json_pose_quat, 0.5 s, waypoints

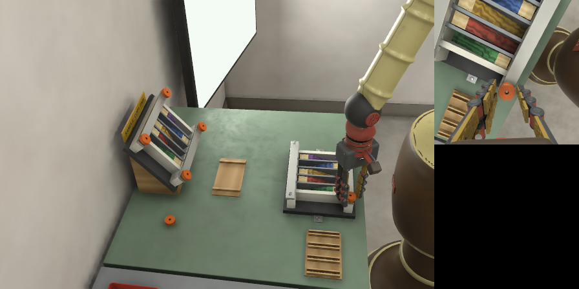R 343 181 80, 0 0 -100, -88 -48 0, 37. Base. Camera 451 1081 1022, 20 -73 -65, -98 -19 -8
{"arm": {"position": [0.343, 0.181, 0.080], "rotation": [0.001, -0.861, 0.509, 0.000], "gripper": 0.037}, "base": [0.000, 0.000, 0.000]}

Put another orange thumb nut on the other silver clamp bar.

{"arm": {"position": [0.392, 0.193, 0.108], "rotation": [0.000, -0.897, 0.443, 0.000], "gripper": 0.049}, "base": [0.000, 0.000, 0.001]}
